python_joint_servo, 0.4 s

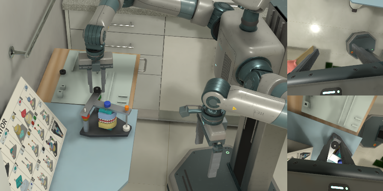R joints 104 17 -96 86 -77 89 -17, 638 -30 141, 0 0 -100, -100 8 0, 36. L joints 18 114 1 123 120 -93 31, 355 487 254, 0 0 -100, 0 -100 0, 128. Torso joints 607. Base. Camera 757 1380 1319, -16 -74 -65, -98 19 3
right.servo_j([1.815, 0.292, -1.681, 1.493, -1.337, 1.551, -0.304])
right.gripper.move(0.036)
left.servo_j([0.310, 1.987, 0.021, 2.149, 2.095, -1.630, 0.532])
left.gripper.move(0.128)
torso.move(0.607)
base.move(0.000, 0.000, 0.000)

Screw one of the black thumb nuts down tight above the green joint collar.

right.servo_j([1.766, 0.294, -1.604, 1.490, -1.388, 1.610, -1.273])
